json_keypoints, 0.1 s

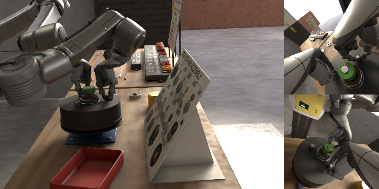R 651 5 138, -1 1 -100, -71 71 1, 5, tips 16 36 134, 17 66 135, 7 49 68, -11 47 60. L 564 54 138, 1 0 -100, -41 -91 0, 5, tips 16 -36 134, 17 -66 135, 7 -48 68, -11 -47 60. Base. Camera 789 -1104 487, -2 95 -30, 100 1 -4
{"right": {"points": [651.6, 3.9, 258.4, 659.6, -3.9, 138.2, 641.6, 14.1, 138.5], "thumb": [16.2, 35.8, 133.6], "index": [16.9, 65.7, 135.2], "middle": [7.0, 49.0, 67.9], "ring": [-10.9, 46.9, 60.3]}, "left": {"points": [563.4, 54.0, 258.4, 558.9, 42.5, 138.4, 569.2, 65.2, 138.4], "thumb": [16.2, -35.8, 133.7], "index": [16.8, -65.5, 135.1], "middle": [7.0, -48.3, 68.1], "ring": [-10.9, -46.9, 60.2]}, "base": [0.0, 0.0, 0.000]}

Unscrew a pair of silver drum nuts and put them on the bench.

{"right": {"points": [650.4, 2.8, 258.4, 657.0, -3.9, 138.4, 643.0, 10.4, 138.5], "thumb": [16.2, 34.8, 133.6], "index": [15.9, 65.7, 135.2], "middle": [6.9, 49.1, 68.0], "ring": [-10.9, 47.0, 60.3]}, "left": {"points": [562.5, 53.5, 258.6, 559.0, 44.2, 138.6, 567.1, 62.5, 138.6], "thumb": [16.2, -34.8, 133.7], "index": [16.9, -66.5, 135.0], "middle": [6.9, -48.4, 68.0], "ring": [-10.9, -47.0, 60.2]}}
